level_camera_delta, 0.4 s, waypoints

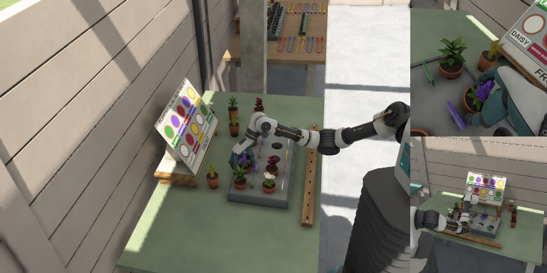R 71 1137 1230, 7 96 -26, -97 0 -25, 62, tips 15 7 124, 24 85 126, 6 85 126, -10 40 59, -21 39 54. Base. Camera 1161, -6 61 79, 100 9 0

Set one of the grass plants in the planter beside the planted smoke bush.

R500497501500500500499t500500500i500502500m500502500r500500505l500500504 B500500500
